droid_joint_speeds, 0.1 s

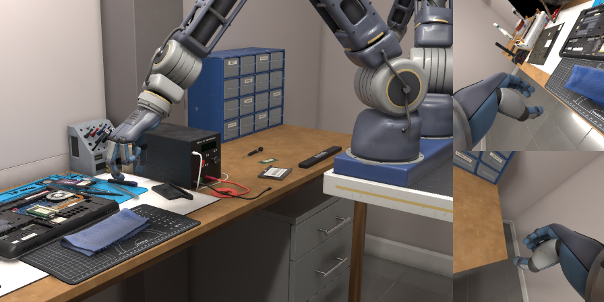R joints 68 30 15 112 116 -3 -124, 525 -569 949, 0 0 -100, 64 -76 0, 29, tips 12 18 104, 18 60 105, 3 60 105, -11 61 103. L joints 50 32 -1 111 -79 16 102, 510 586 931, 0 0 -100, -18 -98 0, 30, tips 12 -18 104, 20 -61 106, 5 -61 106, -8 -34 56. Torso joints 528. Camera -233 1266 1238, 58 -77 -26, -80 -61 0

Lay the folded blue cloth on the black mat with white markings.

done
